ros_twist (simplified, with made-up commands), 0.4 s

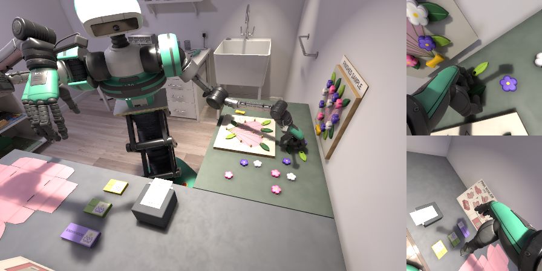R 487 -97 390, 0 0 -100, 100 0 0, 96, tips 15 -12 123, 21 106 124, 4 106 125, -13 107 122, -28 104 102. L 404 680 12, -3 -10 -99, -33 -94 10, 18, tips 17 -23 107, 17 -70 108, 6 -43 74, -10 -40 66, -21 -39 60. Base. Camera 961 198 667, -75 10 -65, 19 98 -7

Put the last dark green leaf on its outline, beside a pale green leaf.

right_twist: {linear: {x: 0.000, y: 0.000, z: 0.000}, angular: {x: 0.00, y: 0.00, z: 0.00}}
right_gripper: {position: 0.096}
right_thumb: {thumb_x: 0.000, thumb_y: 0.000, thumb_z: 0.000}
right_index: {index_x: 0.000, index_y: 0.000, index_z: 0.000}
right_middle: {middle_x: 0.000, middle_y: 0.000, middle_z: 0.000}
right_ring: {ring_x: 0.000, ring_y: 0.000, ring_z: 0.000}
right_little: {little_x: 0.000, little_y: 0.000, little_z: 0.000}
left_twist: {linear: {x: 0.001, y: -0.003, z: -0.001}, angular: {x: 0.00, y: 0.00, z: 0.00}}
left_gripper: {position: 0.019}
left_thumb: {thumb_x: 0.000, thumb_y: 0.000, thumb_z: 0.000}
left_index: {index_x: 0.000, index_y: 0.000, index_z: 0.000}
left_middle: {middle_x: 0.000, middle_y: 0.000, middle_z: 0.000}
left_ring: {ring_x: 0.000, ring_y: 0.000, ring_z: 0.000}
left_little: {little_x: 0.000, little_y: 0.000, little_z: 0.000}
cmd_vel: {linear: {x: 0.000, y: 0.000}, angular: {z: 0.000}}
